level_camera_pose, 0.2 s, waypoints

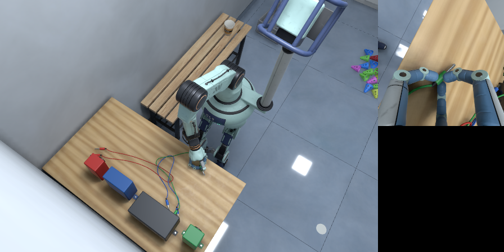R 95 1541 538, 25 84 -48, -59 -27 -76, 12, tips 0 -14 132, 11 7 130, -12 8 132. Base. Camera 1551, 1 89 46, 100 -2 0
R524885385525584452441473424012t500500500i500500500m500500500 B500500500

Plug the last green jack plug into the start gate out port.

R524880384525584451441473424000t500502499i498499500m503497498
